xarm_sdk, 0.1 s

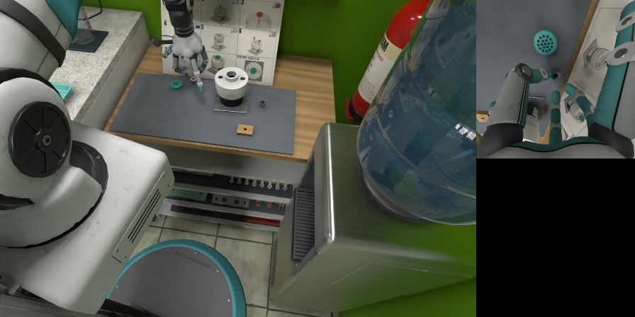R 687 163 68, 5 0 -100, 88 -48 4, 33, tips 0 -26 146, 113 -37 129, 14 19 147, -14 19 147, -111 -36 131. Base. Camera 2 -266 704, 52 19 -83, 36 -93 2
arm.set_servo_cartesian([687.1, 162.5, 67.8, 177.5, -1.1, 61.5])
arm.set_gripper_position(177)
arm.move_thumb(0.0, -25.8, 146.4)
arm.move_index(112.7, -36.6, 129.0)
arm.move_middle(14.3, 19.1, 146.5)
arm.move_ring(-13.9, 19.3, 146.7)
arm.move_little(-111.2, -36.1, 130.7)
base.move(0.0, 0.0, 0.0)

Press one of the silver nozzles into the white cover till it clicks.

arm.set_servo_cartesian([687.1, 162.4, 65.7, 177.5, -1.1, 61.5])
arm.move_thumb(0.0, -24.2, 146.4)
arm.move_index(112.4, -36.5, 128.5)
arm.move_middle(14.3, 20.1, 146.5)
arm.move_ring(-14.1, 20.1, 146.7)
arm.move_little(-113.6, -37.2, 128.4)
